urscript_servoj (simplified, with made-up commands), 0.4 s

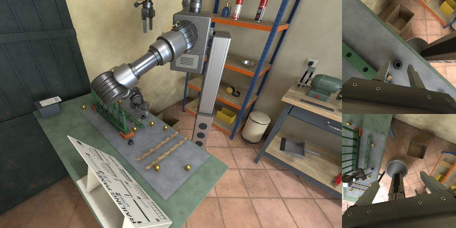R joints 156 17 -125 129 -41 42 -159, 361 -139 506, 0 0 -100, 0 -100 0, 110. L joints 60 52 -112 123 -32 -24 48, 298 196 56, -1 -45 -89, -100 3 0, 47. Torso joints 906. Base. Camera -37 1026 710, 14 -79 -60, -98 -21 6
right: servoj([2.7284, 0.3037, -2.1866, 2.2570, -0.7138, 0.7356, -2.7799])
right: rq_move(0)
left: servoj([1.0452, 0.8995, -1.9566, 2.1450, -0.5662, -0.4166, 0.8404])
left: rq_move(146)
set_torso([0.906])
set_base([0.000, 0.000, 0.0000])

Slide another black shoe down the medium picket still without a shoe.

left: servoj([0.9751, 0.8613, -1.9532, 2.0542, -0.5086, -0.4089, 0.7731])
set_base([0.000, 0.000, -0.0003])
